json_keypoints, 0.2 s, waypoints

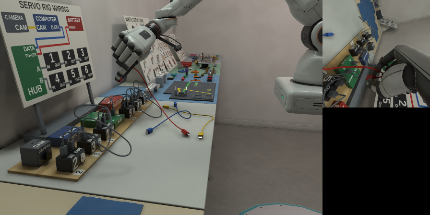R 770 203 177, 62 13 -77, -5 99 12, 0, tips 33 59 175, 32 90 179, 8 53 98, -14 52 85, -30 52 79. Base. Camera 392 1161 344, 22 -94 -28, -97 -23 1
{"arm": {"points": [695.0, 187.8, 270.0, 770.3, 193.4, 176.2, 769.3, 213.2, 178.7], "thumb": [33.1, 59.4, 174.6], "index": [31.6, 90.4, 178.9], "middle": [7.9, 52.5, 97.7], "ring": [-13.9, 52.2, 85.1], "little": [-30.0, 52.2, 79.4]}, "base": [0.0, 0.0, 0.000]}

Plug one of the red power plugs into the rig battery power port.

{"arm": {"points": [775.0, 140.3, 277.8, 840.0, 137.3, 176.4, 839.4, 157.3, 177.5], "thumb": [33.1, 73.2, 169.4], "index": [30.0, 75.7, 174.2], "middle": [7.9, 51.8, 98.7], "ring": [-14.0, 51.5, 85.7], "little": [-28.4, 51.4, 80.4]}}
